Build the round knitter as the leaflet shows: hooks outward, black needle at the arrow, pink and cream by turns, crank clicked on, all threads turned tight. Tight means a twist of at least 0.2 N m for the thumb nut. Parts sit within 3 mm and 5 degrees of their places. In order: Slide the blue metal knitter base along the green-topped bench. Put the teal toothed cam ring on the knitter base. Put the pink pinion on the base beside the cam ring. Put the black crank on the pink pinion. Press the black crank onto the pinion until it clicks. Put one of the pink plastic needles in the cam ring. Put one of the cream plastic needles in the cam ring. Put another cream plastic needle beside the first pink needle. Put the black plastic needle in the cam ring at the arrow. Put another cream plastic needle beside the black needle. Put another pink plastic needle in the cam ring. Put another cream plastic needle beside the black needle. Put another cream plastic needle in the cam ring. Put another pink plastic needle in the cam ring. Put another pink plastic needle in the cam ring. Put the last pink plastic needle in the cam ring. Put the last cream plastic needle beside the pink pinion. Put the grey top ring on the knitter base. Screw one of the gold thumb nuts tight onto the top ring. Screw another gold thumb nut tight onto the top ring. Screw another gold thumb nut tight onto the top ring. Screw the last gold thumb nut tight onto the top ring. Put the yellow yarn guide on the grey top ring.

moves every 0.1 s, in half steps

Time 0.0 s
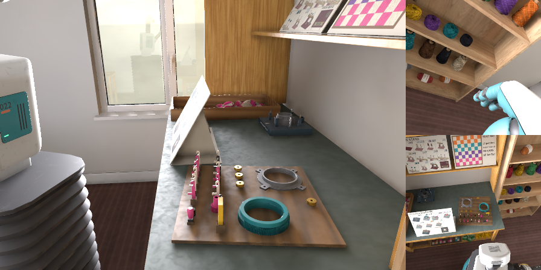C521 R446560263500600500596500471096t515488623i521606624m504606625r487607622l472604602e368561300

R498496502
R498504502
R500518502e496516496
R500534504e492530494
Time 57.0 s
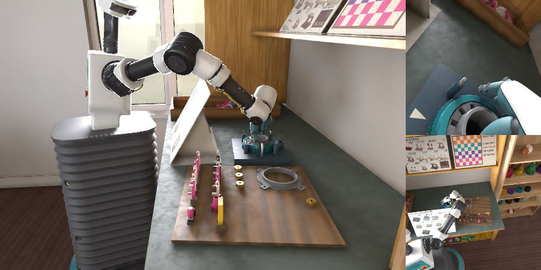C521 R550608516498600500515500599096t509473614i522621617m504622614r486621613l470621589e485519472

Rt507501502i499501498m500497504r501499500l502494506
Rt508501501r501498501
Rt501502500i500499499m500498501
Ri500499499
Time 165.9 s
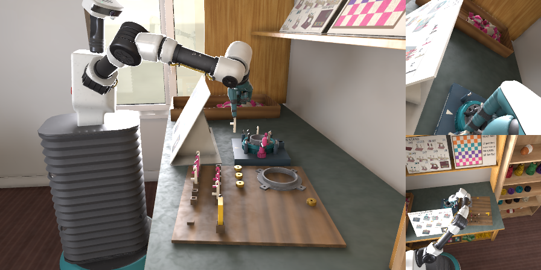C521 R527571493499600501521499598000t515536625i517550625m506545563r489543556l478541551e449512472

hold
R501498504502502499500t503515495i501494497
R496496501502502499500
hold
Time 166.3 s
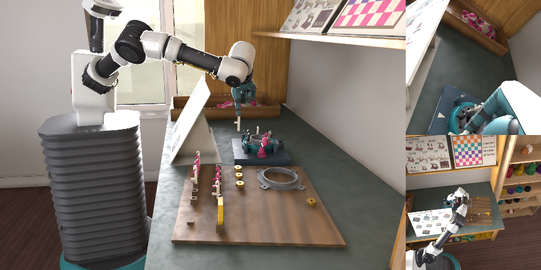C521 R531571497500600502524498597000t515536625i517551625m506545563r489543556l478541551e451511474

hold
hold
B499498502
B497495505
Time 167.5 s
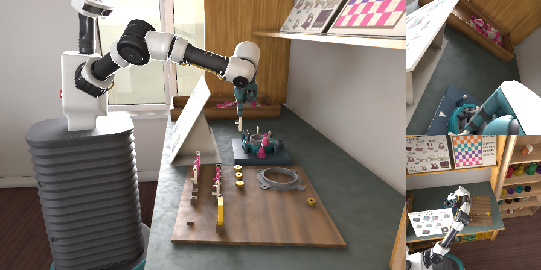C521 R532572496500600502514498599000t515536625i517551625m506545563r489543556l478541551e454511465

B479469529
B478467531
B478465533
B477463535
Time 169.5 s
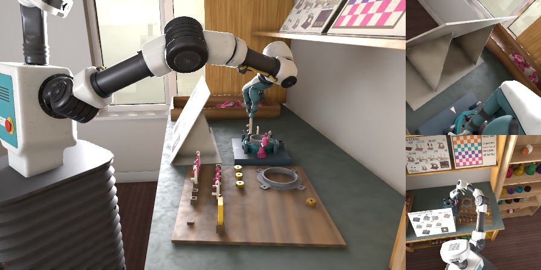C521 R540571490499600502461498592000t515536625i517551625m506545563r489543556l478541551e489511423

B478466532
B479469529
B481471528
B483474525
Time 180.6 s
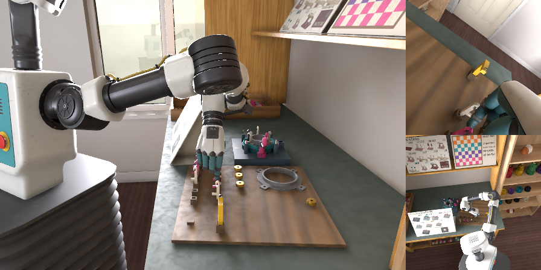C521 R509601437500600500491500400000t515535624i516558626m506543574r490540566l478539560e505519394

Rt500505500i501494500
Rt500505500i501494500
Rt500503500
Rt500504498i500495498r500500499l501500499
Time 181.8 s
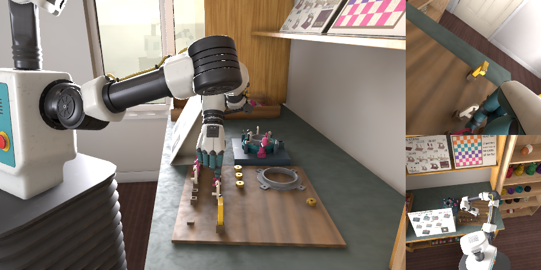C521 R510600437500600500491500400000t515539624i516553626m506543567r490540559l479539554e505520394

R498474502m500500497r500501497l500501498
R496468501
R496460499
R496440499m500501498r500501499l500501499
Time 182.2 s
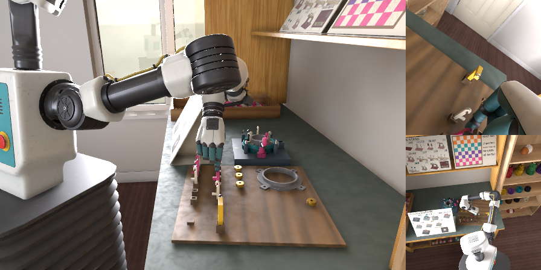C521 R509595437500600500491500400000t515539624i516553626m506544565r490541557l479540552e504519392

R500416502500502500500
R501394504500506498500
R507392514498516500500m500501499r500501499l500501499
R520422537498536500500
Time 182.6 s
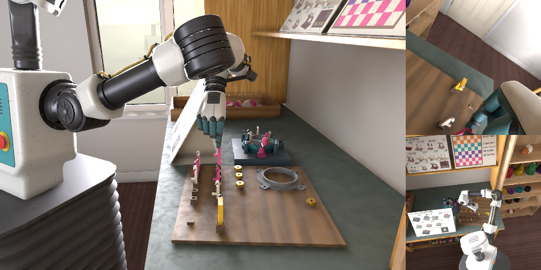C521 R510575438500600500484500401000t515539624i516553626m506545563r490542556l478541551e500511390

R535456561498556500500
R544484578500568500500
R546494580500570500500
R543498575502570500500
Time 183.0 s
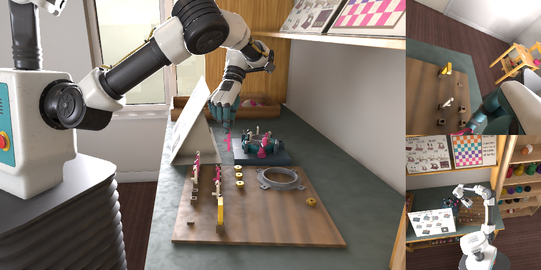C521 R518571451499600499449499414000t515539624i516553626m506545563r490542556l478542551e498500409

R541498575502570498500
R539498572502570498500
R539498572500570500500
R540498570500572500500
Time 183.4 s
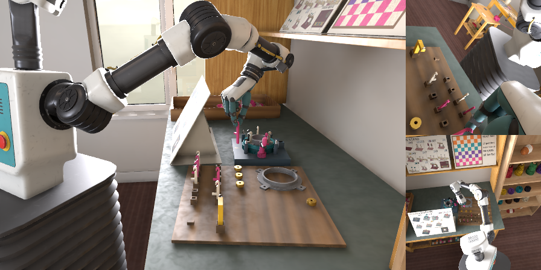C521 R527571467499600499413498451000t515539624i516553626m506545563r490542556l478542551e500503423

R540498566500572500500
R540498560502570500500
R540498552502570500500
R539498546502572500500
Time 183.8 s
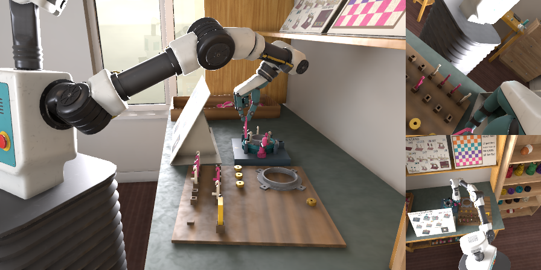C521 R535571479498600500400498496000t515539624i516553626m506545563r490542556l478542551e503511432

R538498539500570500500
R539498535500572500500
R539498537500570500500
R540498540502572500500
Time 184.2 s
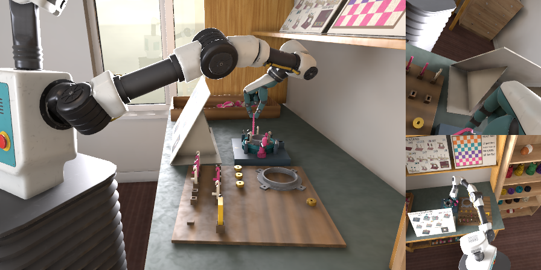C521 R543571487497600500409497541000t515539624i516553626m506545563r490542556l478542551e506517434

R541498546502572498500
R540500548502572498500
R540498550502572500500
R540498550502572500500
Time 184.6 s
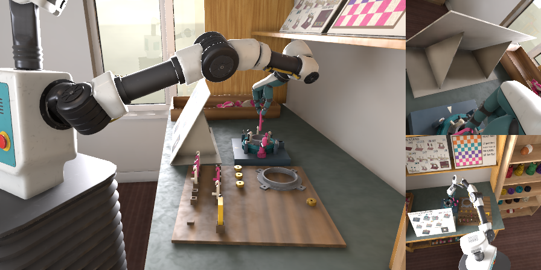C521 R552571497498600502437497578000t515539624i516553626m506545563r490542556l478542551e506519434

R540498552502572500500
R540498552502570498500
R538500550502570500500
R538502550500572498500
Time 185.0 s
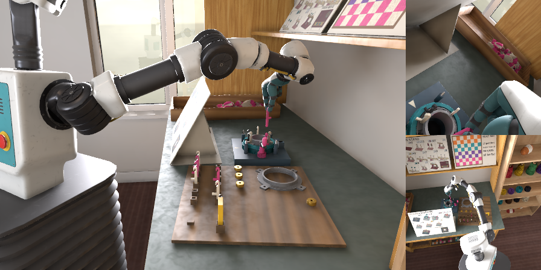C521 R560571507498600504479496598000t515539624i516553626m506545563r490542556l478542551e506517435

R533514546500568498500
R527542537502554498500
R518566520502538498500
R508574508500520500500
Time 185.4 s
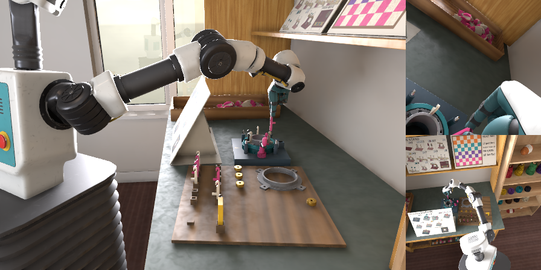C521 R565580514500600504512496599000t515539624i516553626m506545563r490542556l478542551e505517437

R502558500
R497532497
hold
R497496497500502498500
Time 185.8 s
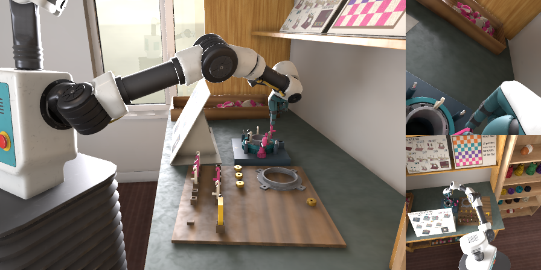C521 R565587514500600504513496599000t515539624i516553626m506545563r490542556l478542551e506520437

R497496497
hold
hold
R494498501t503512496r499501500
R491502502
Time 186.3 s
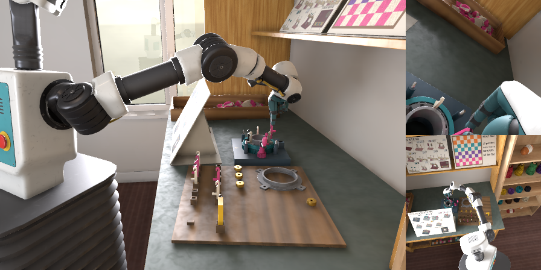C521 R565587514501600504514496599000t515539624i516553626m506545563r490542556l478542551e506519437

R489504502500498498500
R492504500
R494506501
R494508499
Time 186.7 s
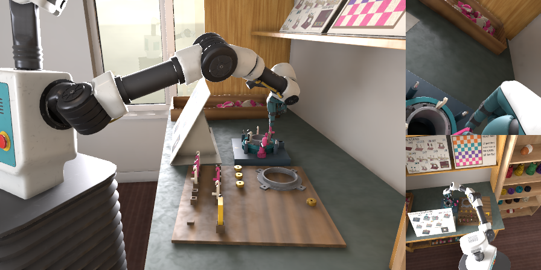C521 R564588515501600504513496599000t515538624i516553626m506545563r490543556l478542551e506519437

R494508499
R496506499
R498506500
R498508500
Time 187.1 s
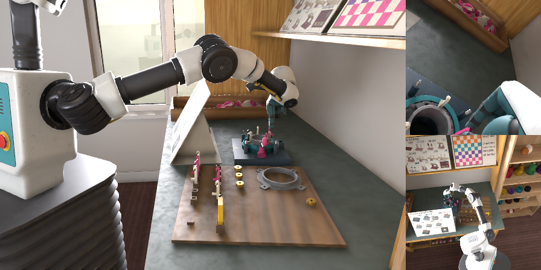C521 R564591515501600504513496599000t515538624i516553626m506545563r490543556l478542551e506520437

R497508497
R497508497
R497506497
R496508499
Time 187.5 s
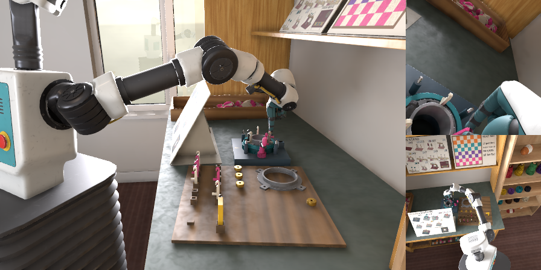C521 R564593515501600504513496599000t515538624i516553626m506545563r490543556l478542551e506521438

R496508499
R496508499
R496506499
R496508499
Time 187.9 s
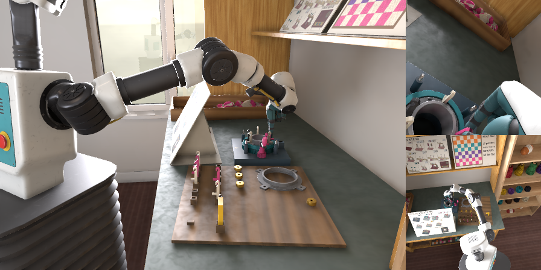C521 R564595515501600504513495599000t515538624i516553626m506545563r490543556l478542551e506522438

hold
hold
R496496499
hold
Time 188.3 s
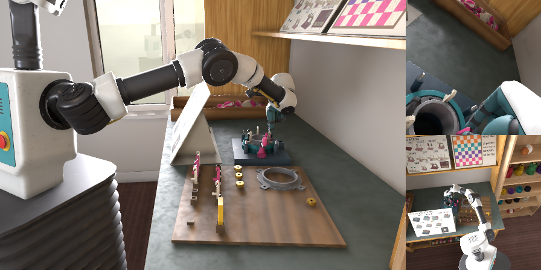C521 R564596515501600504513495599000t515539624i516553626m506545563r490543556l478542551e506522438

hold
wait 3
Rt501506498i501494498
Rt500501500i500499500
Rt500498500i500502500
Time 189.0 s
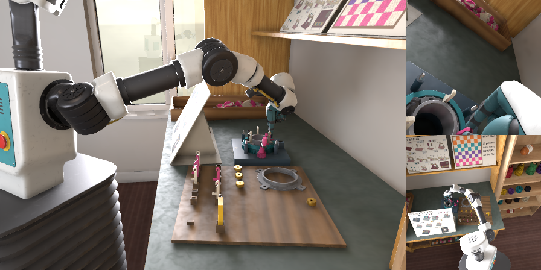C521 R564596515501600504513496599000t515538624i516554626m506545563r490543556l478542551e506522438

Rt500496500i499504500
Rt500496500i499504500
hold
Rt501497500i500502500
Rt501497500
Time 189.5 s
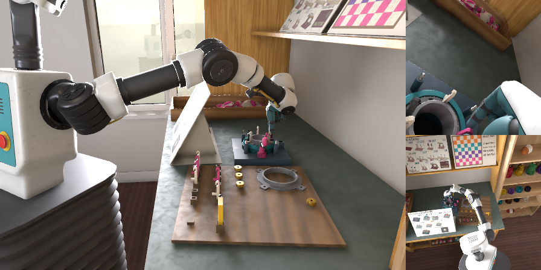C521 R564596515501600504513496599001t515535624i516558626m506545563r490543556l478542551e506522438

Rt501496500
hold
R495486497t501496501
R495468497t501495501
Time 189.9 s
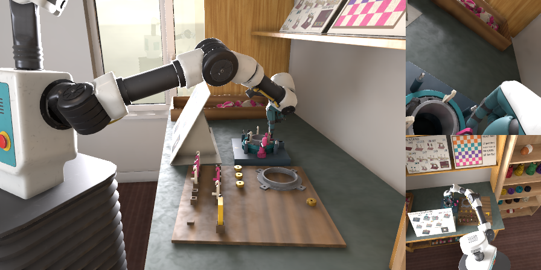C521 R564596515501600504513496599003t515534623i516559626m506545563r490543556l478542551e506522438

R495460497
R496470499
Rt500502501i500502500m500499503r500499502l500499502
Rt499503500r501497504l500499503
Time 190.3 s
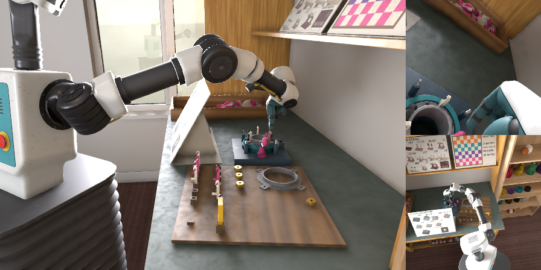C521 R564591515501600504513495599006t516530624i516559626m506545563r490542556l478542551e506520437

Rm500499507r500498506l501498506
Rm500499504r500499504l501499504
Rl500500503
R497494497m500499504r500500502l500500502
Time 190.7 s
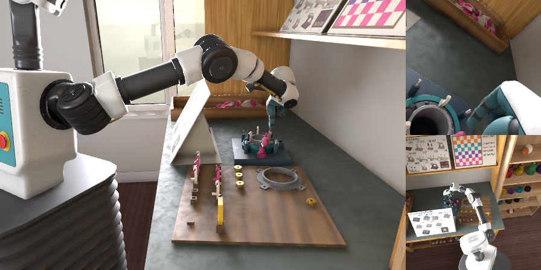C521 R564591515501600504513496599003t515533624i516561626m506544569r490540562l478540557e506520437

R495494495m500499504r500500502
Rr500500502
Rm500500502r500500502l501500501
R496496499m500501502r500500502
hold
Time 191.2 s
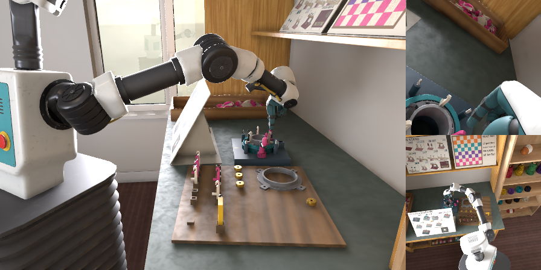C521 R564591514501600504513495599003t515533624i516561626m506543574r490540565l479540559e506520437

R494494499t500497500i499503500l500499501
R486480489500484500500
R472464477500466500500
R459464462500448500500
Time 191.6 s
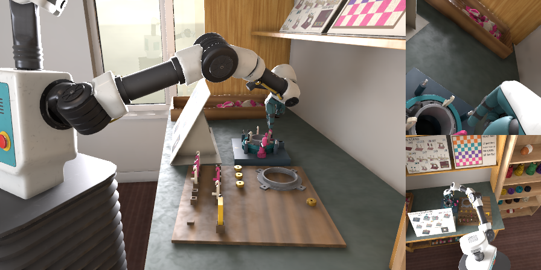C521 R562588513501600504503496600007t515531624i515563626m506544575r490540566l478539559e506519435

R449478454500436500500
R442492446500428500500
R440496446498426500500
R438498445498428502500
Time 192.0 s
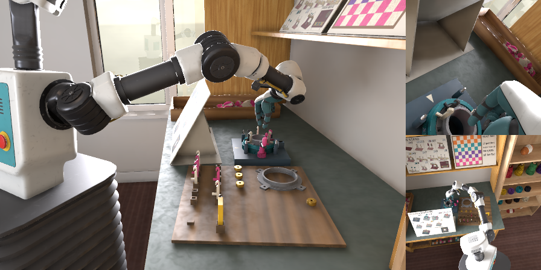C521 R554586505500600505465496594008t515530624i515563626m506544575r490540566l478539559e507518431

R437496443498428502500
R435496440498426502500
R435496440498426500500
R435498442498426500500
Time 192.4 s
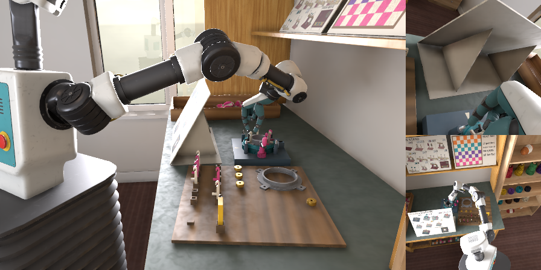C521 R541586493498600503422497562008t515530624i515563626m506544575r490540566l478539559e507517428

R435496444498426500500
R436498447498426500500
R438498449498426500500
R439498452498426500500
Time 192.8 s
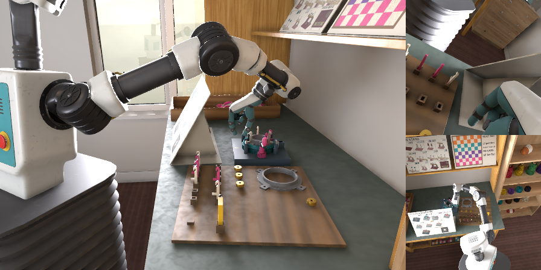C521 R529586482498600502402498518008t515530624i515563626m506544575r490540566l478539559e505513426

R439496452498426500500
R440496450498426500500
R442496448498428500500
R444498447498428500500
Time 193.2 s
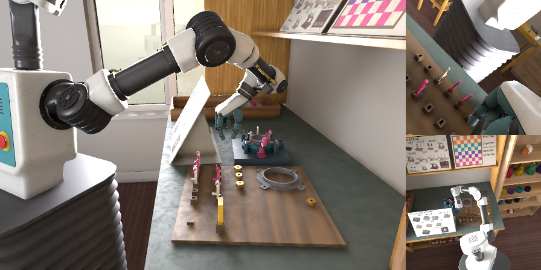C521 R519586473498600501405499470008t515530624i515563626m506544575r490540566l478539559e503507424

R445498445498428498500
R443498444498426498500
R443496442500426498500
R443496444500426500500
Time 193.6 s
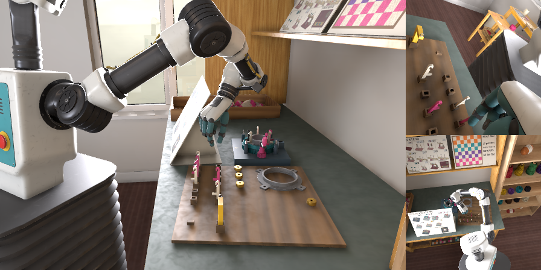C521 R508586462500600500430500429008t515530624i515563626m506544575r490540566l478539559e500501419

R442496446500428500500
R440500448498428500500
R440506450498428498500
R450532460500442500500
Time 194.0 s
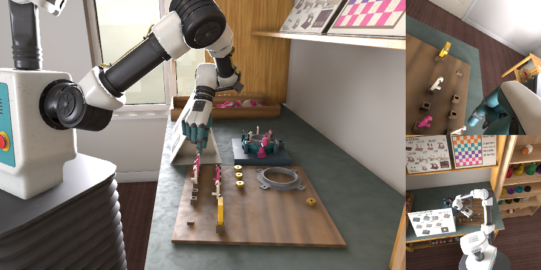C521 R498587452500600500471500404008t515530624i515563626m506544575r490540566l478539559e496496414

R461562473500458500500
R479574485500478500500
R491562494
R496534499
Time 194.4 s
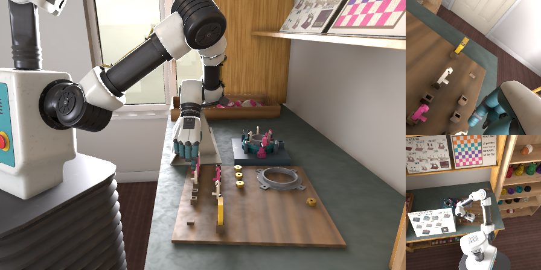C521 R493599448500600500491500400008t515530624i515563626m506544575r490540566l478539559e498498418

R496512499
R496498499500500500500
hold
hold
